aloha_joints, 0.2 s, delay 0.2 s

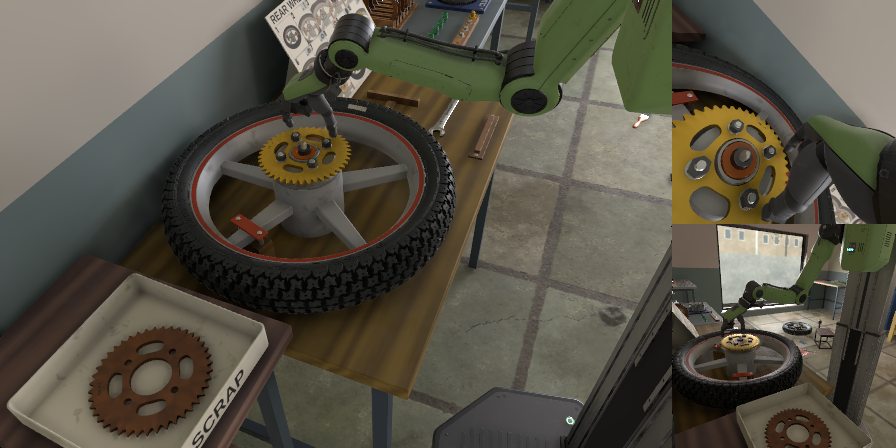R joints 13 17 92 -71 11, 551 -314 178, -4 -16 -99, 97 -23 -1, 53, tips 15 0 125, 15 93 126, 6 44 74, -10 40 66. Torso joints 896. Base. Camera 287 535 777, 19 -69 -70, -98 -21 -6
[0.231, 0.289, 1.597, -1.235, 0.197, 0.55, 0.015, 0.000, 0.125, 0.015, 0.093, 0.126, 0.006, 0.044, 0.074, -0.010, 0.040, 0.066, 0.896, 0.000, 0.000, 0.000]

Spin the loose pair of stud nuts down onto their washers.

[0.216, 0.290, 1.617, -1.240, 0.201, 0.47, 0.015, 0.005, 0.124, 0.015, 0.088, 0.125, 0.005, 0.044, 0.074, -0.010, 0.041, 0.066, 0.896, 0.000, 0.000, 0.000]
